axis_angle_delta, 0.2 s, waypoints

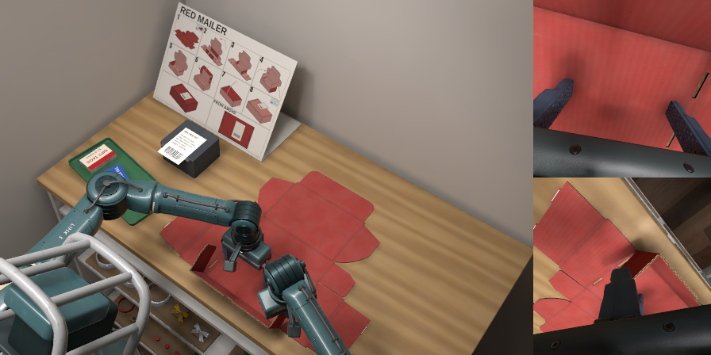R 447 -147 895, 18 3 -98, -86 49 -14, 0. L 522 31 795, 1 0 -100, 0 100 0, 110. Base. Camera -123 -514 2141, 51 39 -76, 62 -78 1

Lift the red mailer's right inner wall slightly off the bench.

right position: 1.8 -1.8 -0.5; rotation: 0.23 0.25 -0.94 9.6; gripper: 4.0
left position: 0.0 0.0 -1.1; rotation: -0.30 0.54 -0.79 0.3; gripper: 11.0
base: 0.0 0.0 0.0
